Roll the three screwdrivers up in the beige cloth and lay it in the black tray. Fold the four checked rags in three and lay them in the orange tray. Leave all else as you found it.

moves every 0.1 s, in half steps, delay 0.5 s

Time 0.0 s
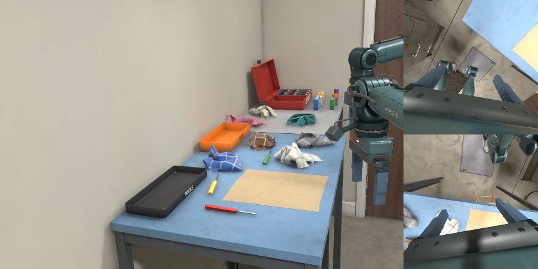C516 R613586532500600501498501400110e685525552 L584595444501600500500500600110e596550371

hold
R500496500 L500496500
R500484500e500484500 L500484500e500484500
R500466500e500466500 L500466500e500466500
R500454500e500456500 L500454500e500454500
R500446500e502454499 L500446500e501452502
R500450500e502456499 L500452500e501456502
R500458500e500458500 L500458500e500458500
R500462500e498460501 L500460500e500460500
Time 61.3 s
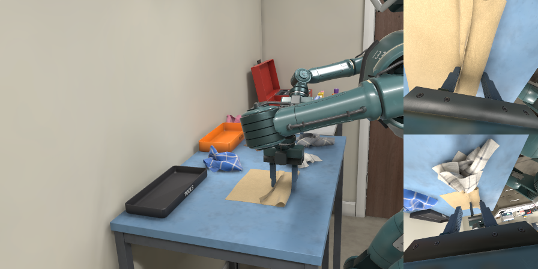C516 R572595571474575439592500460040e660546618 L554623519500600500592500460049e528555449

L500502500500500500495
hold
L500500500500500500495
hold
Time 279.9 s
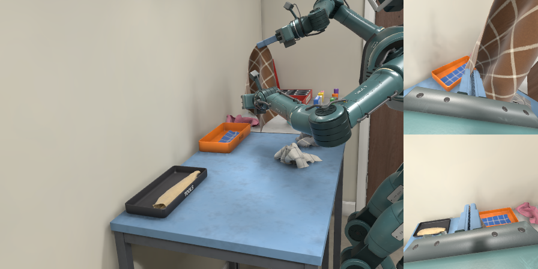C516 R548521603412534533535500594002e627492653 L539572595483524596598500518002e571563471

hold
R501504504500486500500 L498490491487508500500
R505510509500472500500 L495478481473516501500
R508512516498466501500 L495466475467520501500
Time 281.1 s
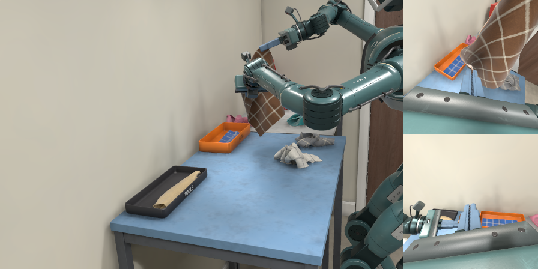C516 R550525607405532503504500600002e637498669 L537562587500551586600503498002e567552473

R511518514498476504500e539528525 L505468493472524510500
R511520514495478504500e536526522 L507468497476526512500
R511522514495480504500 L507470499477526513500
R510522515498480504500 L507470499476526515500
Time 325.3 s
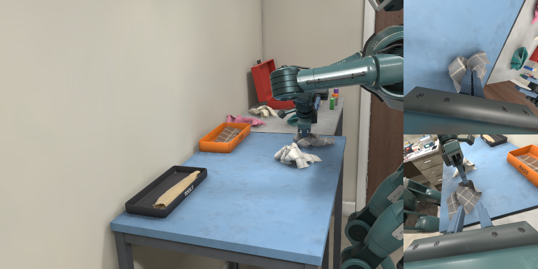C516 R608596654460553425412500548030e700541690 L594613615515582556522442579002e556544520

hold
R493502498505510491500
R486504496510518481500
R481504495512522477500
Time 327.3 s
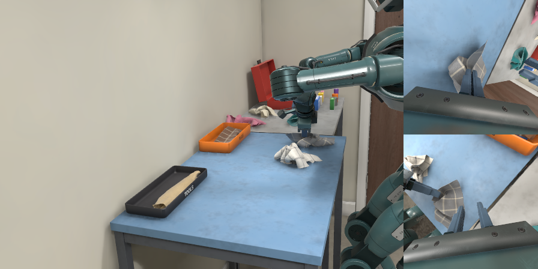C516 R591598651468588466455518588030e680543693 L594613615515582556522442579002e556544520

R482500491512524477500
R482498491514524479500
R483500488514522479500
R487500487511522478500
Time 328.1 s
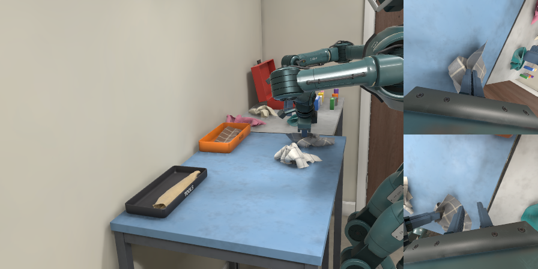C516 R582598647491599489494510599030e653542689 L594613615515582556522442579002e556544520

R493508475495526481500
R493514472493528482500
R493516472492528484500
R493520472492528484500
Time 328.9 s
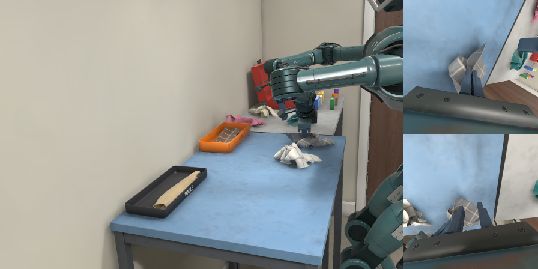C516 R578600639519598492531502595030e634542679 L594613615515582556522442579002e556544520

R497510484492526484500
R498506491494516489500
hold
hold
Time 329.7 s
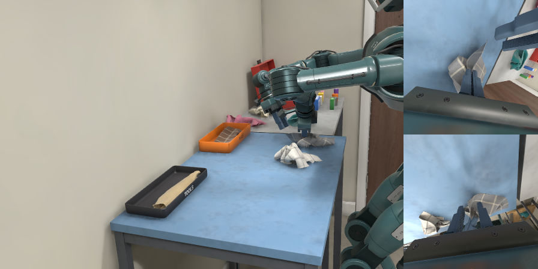C516 R576607630535589471564500576030e626549672 L594613615515582556522442579002e556544520

R509522492
hold
R500500500
hold
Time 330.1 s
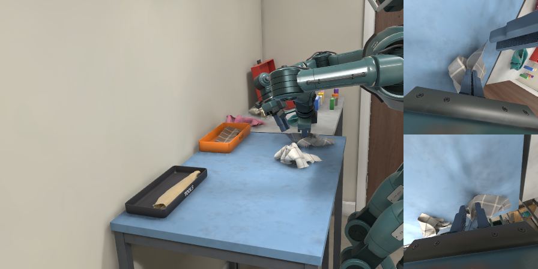C516 R577610629535589471565500576022e627551672 L594613615515582556522442579002e556544520

hold
hold
R499500498499500498478
hold
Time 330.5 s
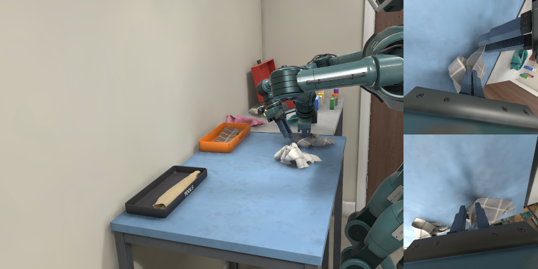C516 R579615627535589471565500576022e628553672 L594613615515582556522442579002e556544520

hold
hold
hold
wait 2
R498474504500508500500 L496474498499510506500
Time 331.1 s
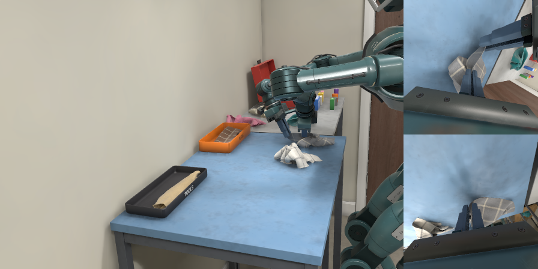C516 R579615627535589470565500576004e628554672 L594613615515582556522442579002e556544520

R497446505501516502500 L492446499499520508500
R496430508504520502500e507482512 L489428499499524511500e497434497
R496428508504520499500e511458517 L486426499499526511500
R495430509503522500500 L483428498499528514500
R493434511503524500500 L483436498499530514500
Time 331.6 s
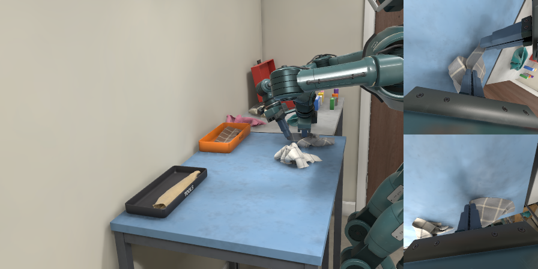C516 R579615627535589470565500576002e628554672 L594612615515582555523443579002e556544520

R492438509503526500500 L482438500499530514500
R490440510506526501500 L479440499499530514500
R490442513506526501500 L476444499500532516500
R490444513506526501500 L474446500500532516500e503476497
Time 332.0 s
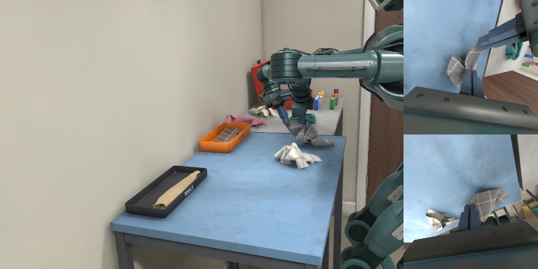C516 R578600629530590468575499566002e630548675 L591597615518583552541446573002e556533519

R489446512504524502500 L474448500499532514500e504476502
R489446512504524502500 L474448500499532514500
R488448510504526499500 L474450500500532516500
R488452510504526499500 L473452501500530516500
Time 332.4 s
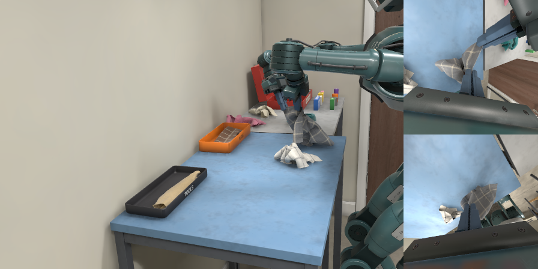C516 R576587631523591465586498550002e633540678 L587584615520586547562452562002e556526517

R488452510506526501500 L473452501500530516500
R486452511506526501500 L471454503499530514500
R486454511506526501500 L470456504497532515500
R486458511506524501500 L470458504500532516500
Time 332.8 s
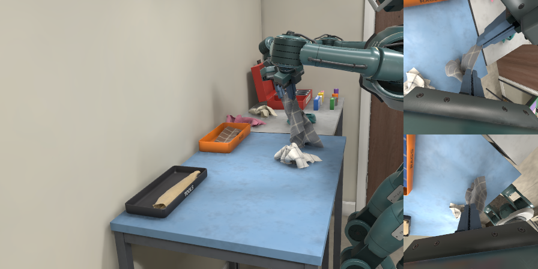C516 R574575633515592464594497533002e635534680 L581573615521588542579459545002e557522518

R484458513506524501500 L468458505500532516500
R483460511506526501500 L467462504500530516500
R483464511506526501500 L465464505498530517500
R483466511507526502500 L467466507498530517500e512478524
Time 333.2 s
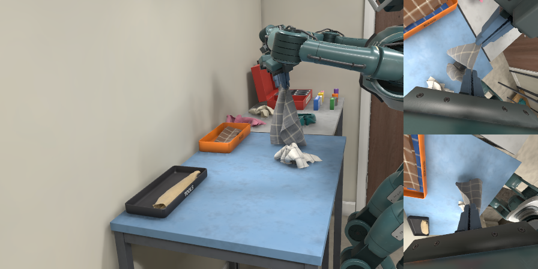C516 R571564635509593464599497515002e636529680 L575563616521590538591468526002e558519520

R480468511507526502500 L464468509498530517500e513480528
R478470510506526501500 L459470510500530516500e511488530
R476472512506526501500 L458472511500530516500e512488531
R476474512504526502500 L458474511500530516500e514488533
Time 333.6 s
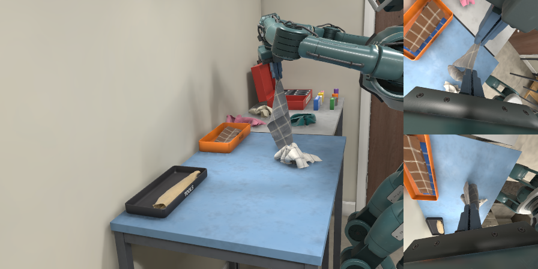C516 R569556637503594466600497499002e636524679 L569555617519592534597477507002e559516524

R480480511504526502500 L464480509498530517500e514490530
R484486508506524501500 L469486507498528517500e513490526
R491492505504514499500 L483492504499518511500
R497498503
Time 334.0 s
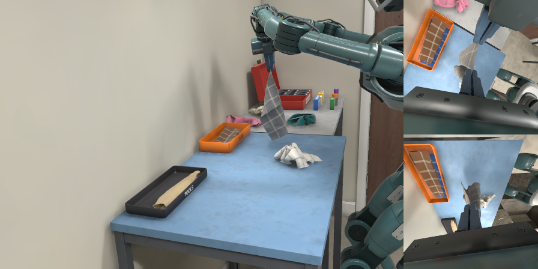C516 R564548639495595470597498478002e635519678 L561548620516594529598489482002e562513530

hold
hold
hold
L496502498
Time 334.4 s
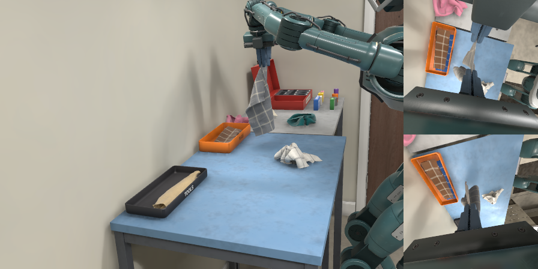C516 R560543640489596474592500461002e634516676 L554544622512596525592499461002e564511537

hold
hold
hold
hold
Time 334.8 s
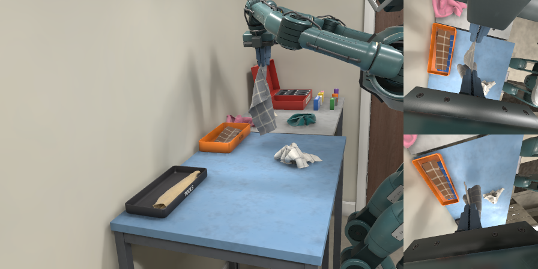C516 R560543640489596474592499460002e634515676 L554543622511596525592500460002e565510537

hold
hold
hold
hold
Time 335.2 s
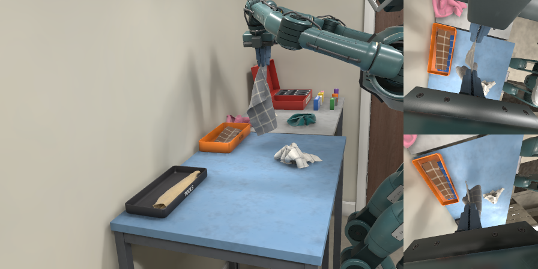C516 R560543640489596474592499460002e634515676 L554543622511596525592500460002e565510537

hold
hold
hold
hold
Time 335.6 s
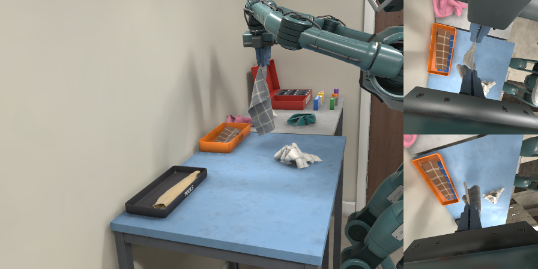C516 R560543640489596474592499460002e634515676 L554543622511596525592500460002e565510537

hold
hold
hold
hold
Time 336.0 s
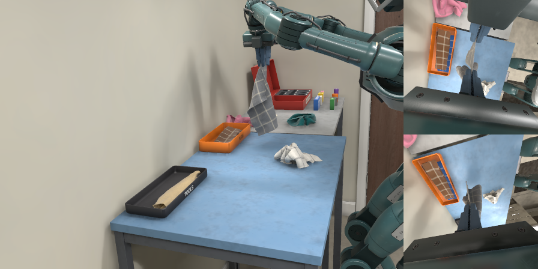C516 R560543640489596474592499460002e634515676 L554543622511596525592500460002e565510537

hold
hold
hold
hold
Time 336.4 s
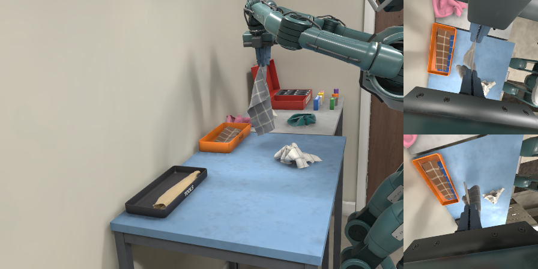C516 R560543640489596474592499460002e634515676 L554543622511596525592500460002e565510537

hold
hold
hold
hold
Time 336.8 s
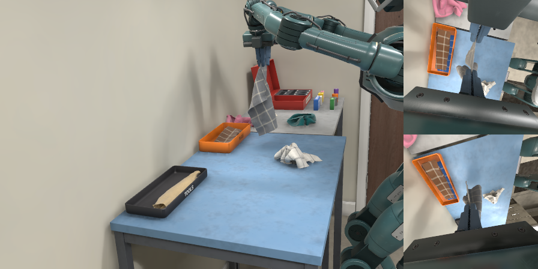C516 R560543640489596474592499460002e634515676 L554543622511596525592500460002e565510537

hold
hold
hold
hold
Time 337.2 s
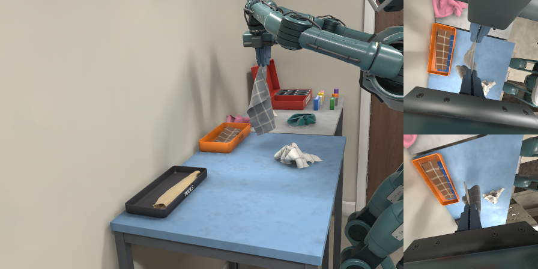C516 R560543640489596474592499460002e634515676 L554543622511596525592500460002e565510537

hold
hold
hold
hold
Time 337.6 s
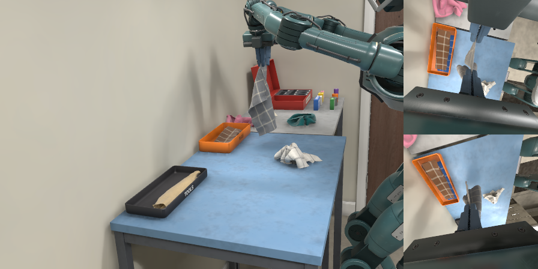C516 R560543640489596474592499460002e634515676 L554543622511596525592500460002e565510537

hold
L497500500500500500509
L496500495
L494502492498498501509
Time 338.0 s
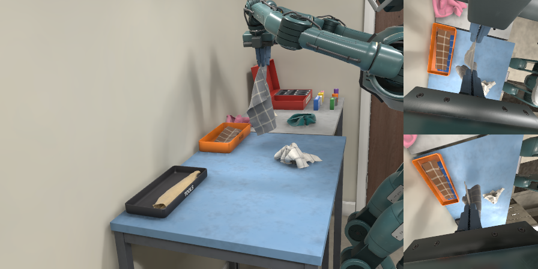C516 R560543640489596474592499460002e634515676 L554543622511596525592500460002e565510537

L493502488
L491502486497498503500
L490502485
L489500483
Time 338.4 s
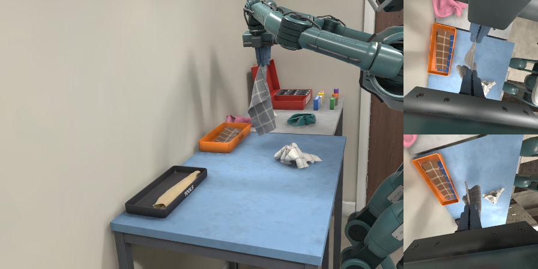C516 R560543640489596474592499460002e634515676 L554543622512596525591500459002e565510537

L489500483497498503500
L492502484
L493502485
L490502485496498501500
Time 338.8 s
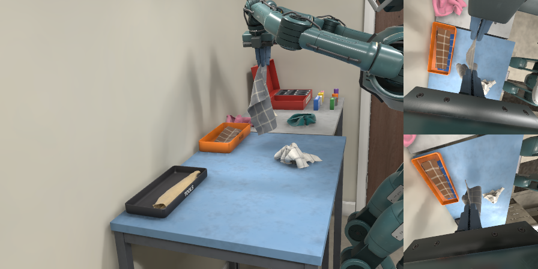C516 R560543640489596473592500461002e634515675 L554543620511596525591500460002e564511536

L489502483
L490502482
L490500482
L492502484497498503500
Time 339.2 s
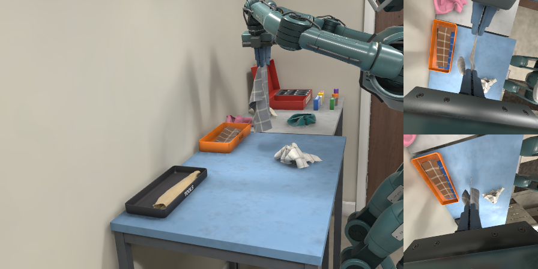C516 R560543640489596473592499461002e634515675 L553543618510596524591500460002e564511534

L490502485
L490502485
L489502483
L492502484496498501500
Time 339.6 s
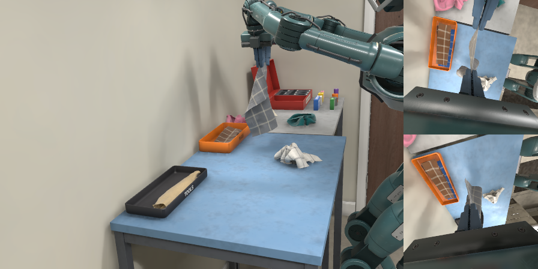C516 R560543640489596473592499461002e634515675 L552543615510597523592500460002e563511532

L492502484
L493502485
L492502484497498503500
L490502485
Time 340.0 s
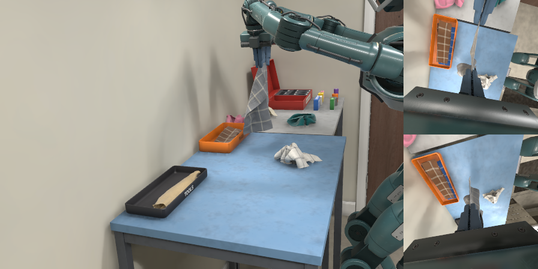C516 R560543640489596473592499461002e634515675 L551543613510597523591500460002e562511530

L490502485
L490502485497498503500
L492502484e500492490
L491502486496498501500
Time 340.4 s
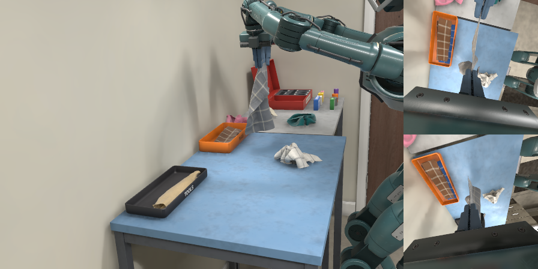C516 R560543640489596473592499460002e634515675 L550543611510597521591500460002e562511529

hold
hold
L496502495
hold
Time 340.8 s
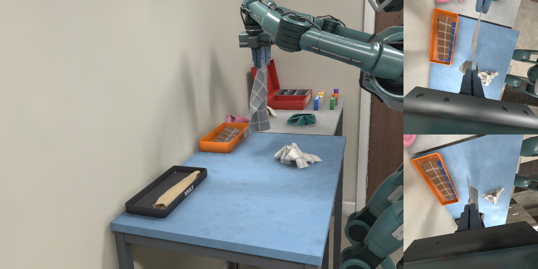C516 R560543640489596473592499460002e634515675 L549543608509597521592500460002e561511527

hold
hold
hold
hold
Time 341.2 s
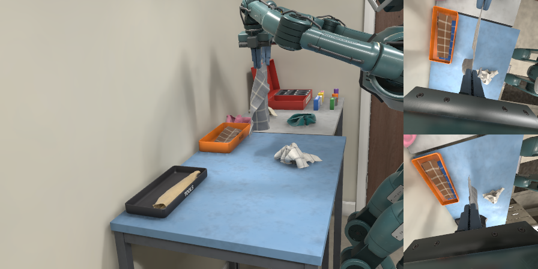C516 R560543640489596473592499460002e634515675 L548543607509598520592500460002e562510526

hold
hold
hold
hold
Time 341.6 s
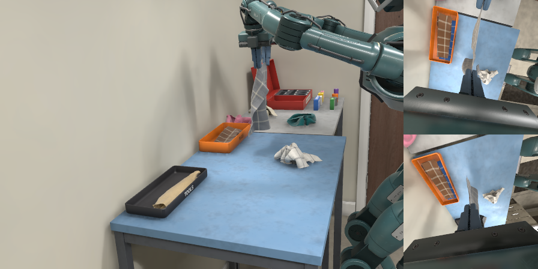C516 R560543640489596473592499460002e634515675 L548543607509598520592500460002e562510526

hold
hold
hold
hold
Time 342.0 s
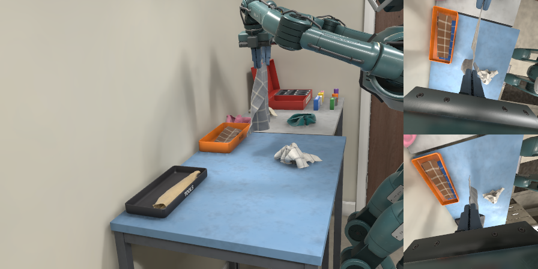C516 R560543640489596473592499460002e634515675 L548543607509598520592500460002e562510526

hold
hold
hold
hold
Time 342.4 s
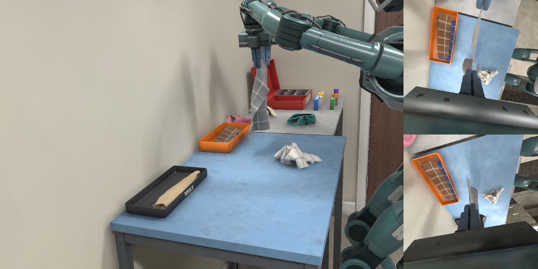C516 R560543640489596473592499460002e634515675 L548543607509598520592500460002e562510526

hold
hold
hold
hold
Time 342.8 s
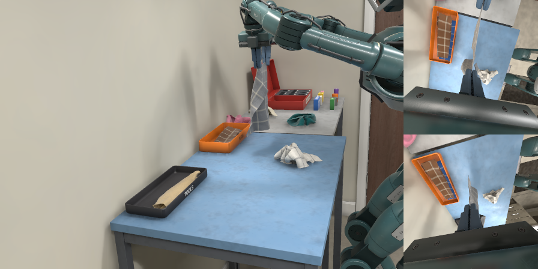C516 R560543640489596473592499460002e634515675 L548543607509598520592500460002e562510526

hold
hold
hold
hold
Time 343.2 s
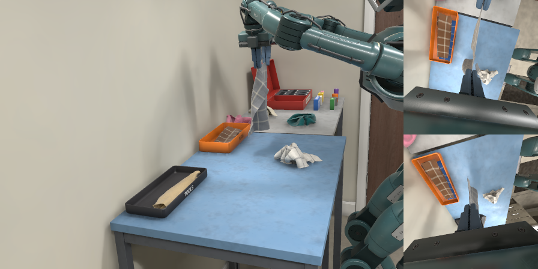C516 R560543640489596473592499460002e634515675 L548543607509598520592500460002e562510526

hold
hold
hold
hold
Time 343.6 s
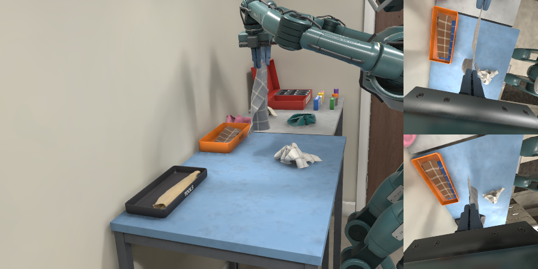C516 R560543640489596473592499460002e634515675 L548543607509598520592500460002e562510526

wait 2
R501492504504500499500 L497508500510498497490
R501482504507500499500 L498514504522498492500
R500472500509500498500 L499518506530498489500
R500470500507500497500 L502518509531498488500
R500470500507500497500 L502520512531498488500
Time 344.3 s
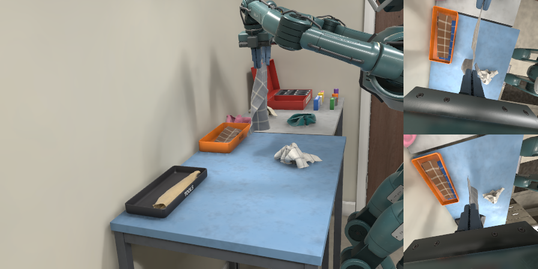C516 R560543640489596473592499460002e634515675 L548543607509598520592500460002e562510526

R499472498506500498500 L503520513528498487500
R497474497507500499500 L503520513530500486500e489544465
R499478496507500497500 L504518515531500488500e493544462
R498480494507502497500 L504518515531498488500
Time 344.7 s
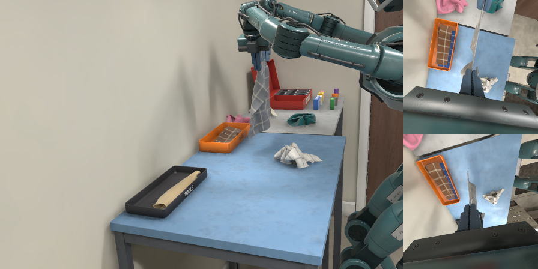C516 R560539640490597478592500460002e633513674 L549545609515592536592501460002e559515520

R497482493507500497500 L505518516530498486500
R497484493509500498500 L507518518530500486500
R497484493507500497500e495476478 L507516518531500488500
R495486491506500498500e495474478 L508514519531500488500
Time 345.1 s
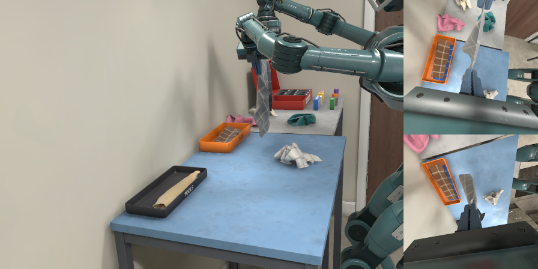C516 R560533639492598482592501460002e631509670 L550549611523580555592501460002e556524513

R496488488506500498500e494476477 L508512519530500486500
R496490488507500497500e493480475 L510512522528500487500
R494490487509500498500e490480475 L509510524530500489500
R493492485509500498500e489480473 L511510527531500488500
